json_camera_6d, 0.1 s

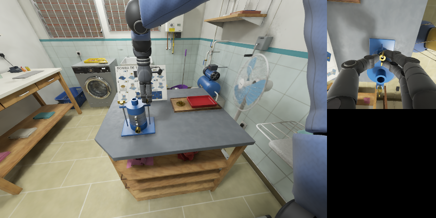R -90 -59 596, 0 81 59, 13 58 -80, 7, tips 0 -16 176, 15 14 179, -15 12 178. Base. Head -12 36. Camera 506, 0 -81 -58
{"arm": {"position": [-0.090, -0.059, 0.596], "rotation": [0.992, -0.071, 0.104, 0.126, 0.583, -0.803], "gripper": 0.007, "thumb": [0.000, -0.016, 0.176], "index": [0.015, 0.014, 0.179], "middle": [-0.015, 0.012, 0.178]}, "base": [0.000, 0.000, 0.000], "head": [-0.201, 0.620]}

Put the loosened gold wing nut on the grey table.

{"arm": {"position": [-0.090, -0.064, 0.593], "rotation": [0.992, -0.071, 0.104, 0.126, 0.584, -0.802], "gripper": 0.000, "thumb": [0.000, -0.012, 0.174], "index": [0.015, 0.008, 0.176], "middle": [-0.015, 0.009, 0.176]}, "base": [0.000, 0.000, 0.000], "head": [-0.199, 0.620]}
